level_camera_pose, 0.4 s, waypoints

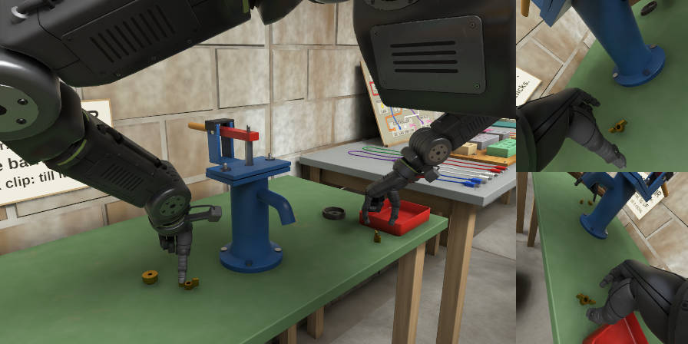R 275 362 855, -1 100 -1, -98 -1 18, 26, tips 13 13 104, 13 66 106, 6 37 62, -8 34 55, -18 33 50. L -143 360 661, 0 100 -1, 9 -1 -100, 61, tips 13 11 103, 13 -89 104, 5 -37 63, -8 -34 56, -18 -32 51. Base. Camera 414, -1 27 96, 100 2 0
R569590464499600499402499518026t500500500i500500500m500500500r500500500l500500500 L464590415500600499509499400061t500500500i500500500m500500500r500500500l500500500 B500500500

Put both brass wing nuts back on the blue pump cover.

R568595464500600500400500501020t500505500i500494500m499500500l501500499 L465598416500600500504500400033t500482501i500522502
